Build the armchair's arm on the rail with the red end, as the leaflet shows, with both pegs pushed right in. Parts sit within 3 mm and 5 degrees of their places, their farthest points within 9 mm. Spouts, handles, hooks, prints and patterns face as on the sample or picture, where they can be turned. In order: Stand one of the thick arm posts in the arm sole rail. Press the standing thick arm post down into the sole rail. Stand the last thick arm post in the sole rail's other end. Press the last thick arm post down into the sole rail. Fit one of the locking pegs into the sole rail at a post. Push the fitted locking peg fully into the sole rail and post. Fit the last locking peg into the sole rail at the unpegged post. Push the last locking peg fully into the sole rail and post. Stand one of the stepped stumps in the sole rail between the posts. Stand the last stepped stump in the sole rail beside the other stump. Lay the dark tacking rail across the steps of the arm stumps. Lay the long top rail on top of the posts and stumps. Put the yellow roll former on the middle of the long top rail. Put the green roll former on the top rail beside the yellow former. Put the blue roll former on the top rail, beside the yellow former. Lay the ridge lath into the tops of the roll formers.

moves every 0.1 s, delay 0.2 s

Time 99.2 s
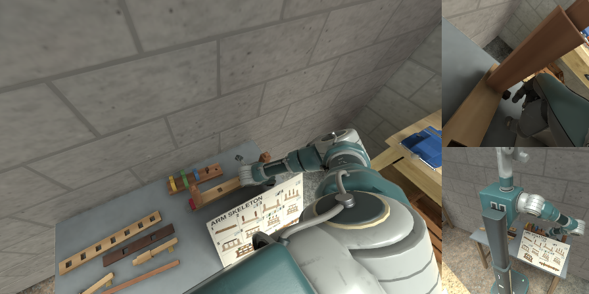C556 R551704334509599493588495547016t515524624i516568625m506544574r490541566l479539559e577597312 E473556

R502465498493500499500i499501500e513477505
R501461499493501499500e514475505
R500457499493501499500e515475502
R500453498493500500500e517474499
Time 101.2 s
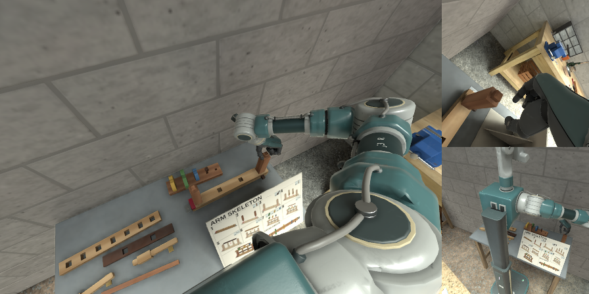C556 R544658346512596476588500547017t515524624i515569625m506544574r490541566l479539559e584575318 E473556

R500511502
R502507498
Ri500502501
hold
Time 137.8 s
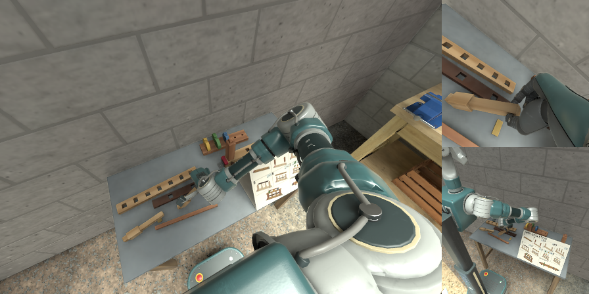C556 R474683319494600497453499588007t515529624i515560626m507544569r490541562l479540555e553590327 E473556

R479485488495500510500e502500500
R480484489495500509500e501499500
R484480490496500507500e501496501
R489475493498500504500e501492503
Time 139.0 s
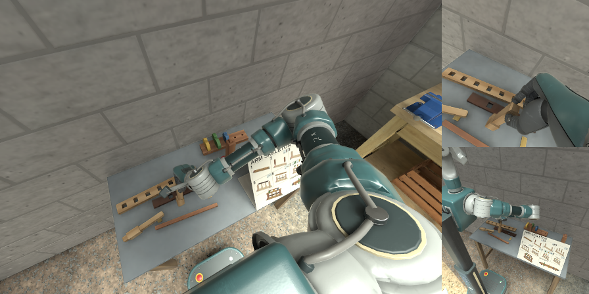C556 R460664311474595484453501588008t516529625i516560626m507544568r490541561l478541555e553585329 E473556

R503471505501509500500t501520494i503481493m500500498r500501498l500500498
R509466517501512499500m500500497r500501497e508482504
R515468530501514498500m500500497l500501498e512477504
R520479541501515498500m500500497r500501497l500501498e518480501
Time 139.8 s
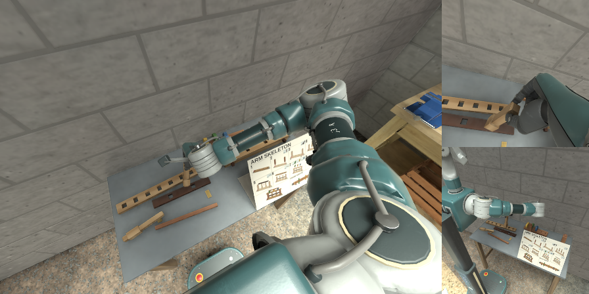C556 R469648333473596495483500599006t515530625i516559626m507544564r490543557l478542552e563574330 E473556

R523499548501516498500
R523499548500516498500
R524499547500516498500
R527499544501516498500
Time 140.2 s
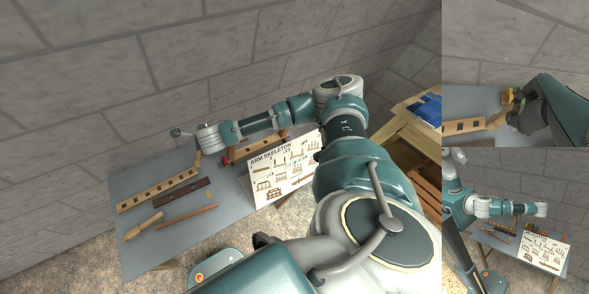C556 R480648358476597502509500600007t515530625i516559626m507545563r490543556l478541551e567571329 E473556

R532499541501516498500e505495499
R539499534500515498500e510493497
R544498528500515498500e513494495
R549499520500516498500e518495492
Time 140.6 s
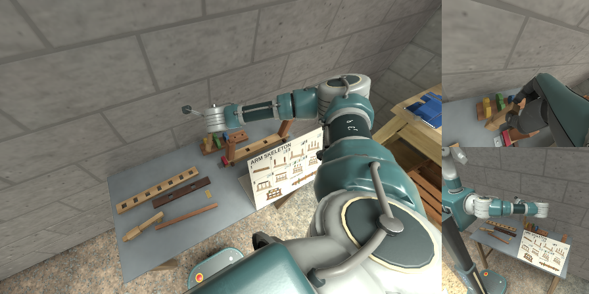C556 R492648375479598508530499595007t515530625i516559626m507545563r490543556l478541551e569569328 E473556

R552499514500516498500e519495491
R553499511500515498500
R553499511500516498500
R552500510499516498500
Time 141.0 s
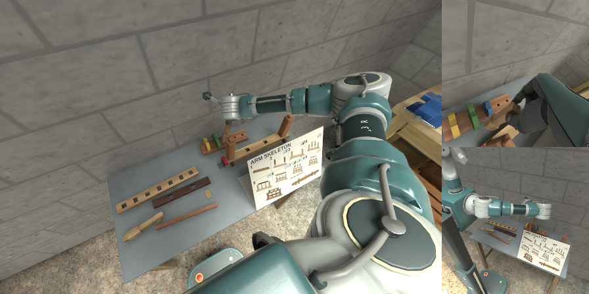C556 R513648384484598511551498586007t515530625i516559626m507545563r490543556l478541551e578566324 E473556

R552499510499515498500
R552499511499515498500e512496492
R553500511500516498500e509495494
R551505510500516498500
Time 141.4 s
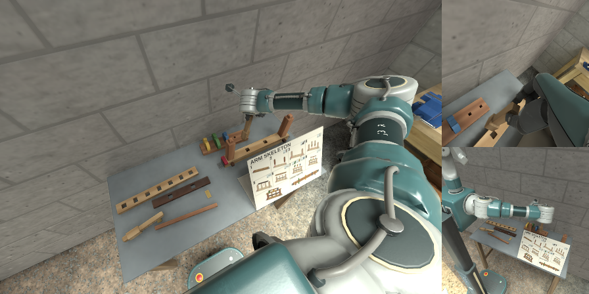C556 R540649391490599513572498570007t515530625i516559626m507545563r490543556l478541551e585565320 E473556

R546511509499515498500
R532518506499512498500
R516521502499509499500
R505513500
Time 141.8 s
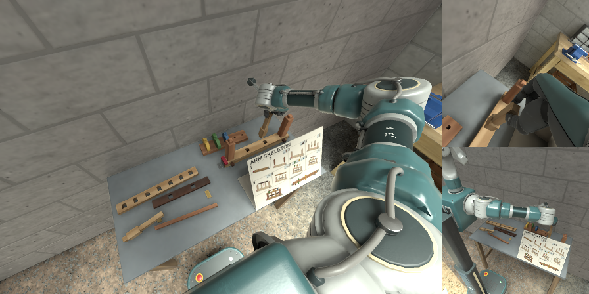C556 R558652396495599514584496554007t515530625i516559626m507545563r490543556l478541551e585566319 E473556

R501503499
hold
hold
hold
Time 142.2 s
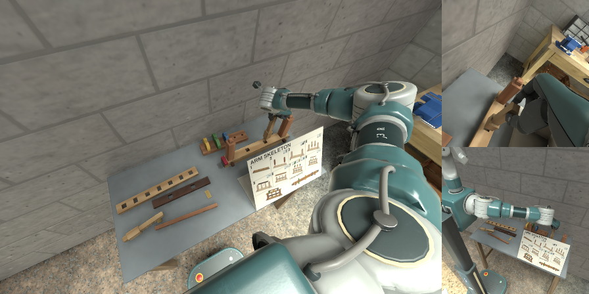C556 R561657396497599513587496549007t515530625i516559626m507545563r490543556l478541551e584568320 E473556

hold
hold
R499502496501502499500
R499506494501503499500
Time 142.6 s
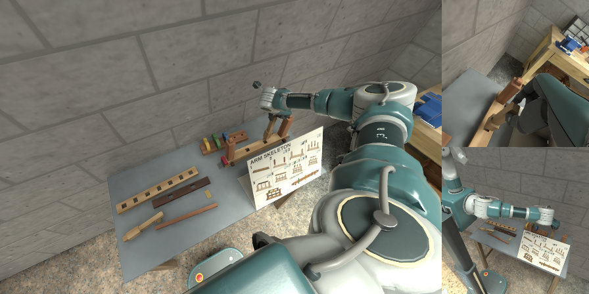C556 R561657396497599513587496549007t515530625i516559626m507545563r490543556l478541551e584568320 E473556

R499508494
R500507496500501500500
R500506498
R499506499
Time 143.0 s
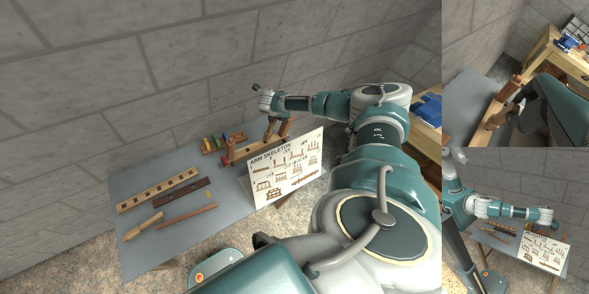C556 R561661395498599514589495546007t515530625i516559626m507545563r490543556l478541551e583570320 E473556

R499506499t503520494
R500506498
hold
hold
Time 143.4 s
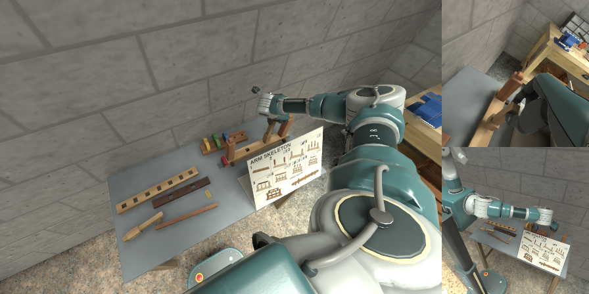C556 R561663395498599514589495546007t516531625i515559626m507545563r490543556l478541551e581571321 E473556

R499500499
hold
Rt502522492i504477491
R498504500499500499500t503531487i506469485
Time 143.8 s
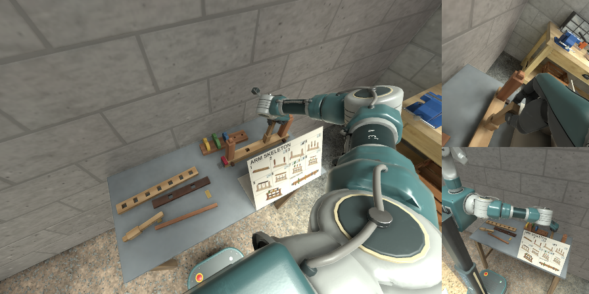C556 R561664395498599514589495546007t516531625i515559626m507545563r490543556l478541551e581571321 E473556

R497508502498500498500t503532486i506468484e488504507
R498510502i503467483
R499510501
R500507498
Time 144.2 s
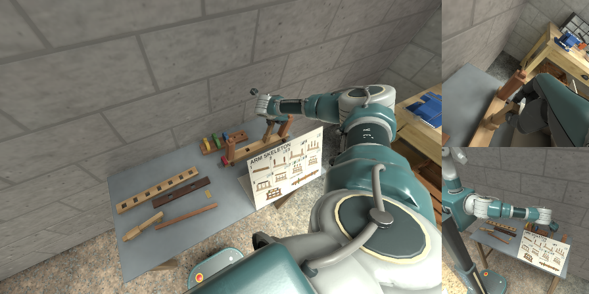C556 R560666397500599512588495546006t516532624i516559626m507545563r490543556l478541551e578572323 E473556

R500503497
hold
hold
R500502498499500500500t503524491i504475489
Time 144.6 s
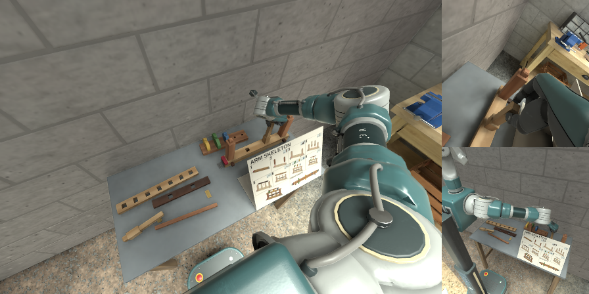C556 R560668397500599513589494546006t516532624i516559626m507545563r490543556l478541551e577573323 E473556

Rt501508498i501491498
Rt500499500i499500500
Rt499499500i499501500
Rt500498500i500501499
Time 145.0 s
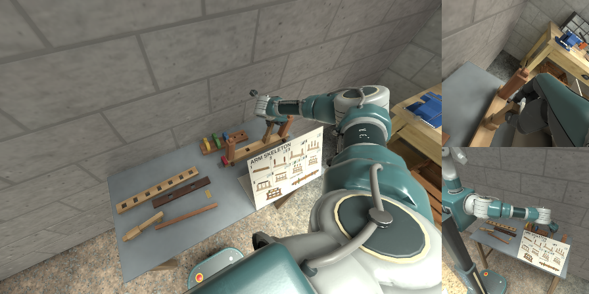C556 R560668396500599512589495546008t516530624i516561627m507545563r490543556l478541551e577573323 E473556

Rt500498499i500502499
R499498498t500495499i499507499m500500502r500499501l500499501
Rt499491500i499512499m500501504r500498504
Rt499494501i499508500m499499506r500499503l500499504
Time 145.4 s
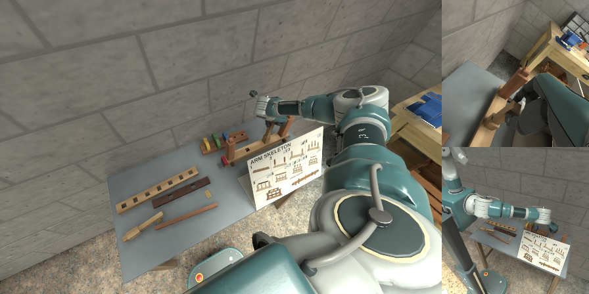C556 R560668396500599511588495546012t516528624i516564626m507545563r490543556l478541551e577573323 E473556

Rt500498501m499498508r500499507l501499504
R500497499t500501500i500499500m499498507r500499505l501499506
R499488499m500499504r500500504
R499478499m500500502r500500502l501500504
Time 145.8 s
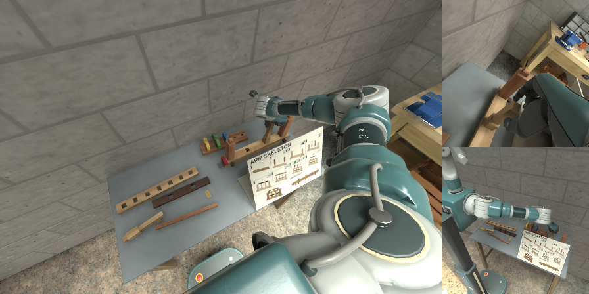C556 R560668396500599512589495546020t515522625i515572626m506543572r490541563l478539556e577573323 E473556

R500474498r500500502
R500476498m500501501
R499485499
R499495498
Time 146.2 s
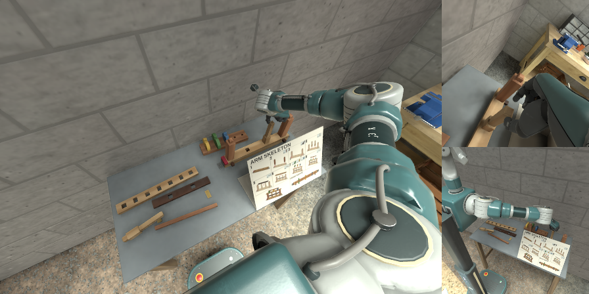C556 R560658396500599512589495546019t515523624i515571625m506543573r490541566l479539559e581569321 E473556

Rm500500501
hold
R498498497t500498500i500501500
R490491491501496500500
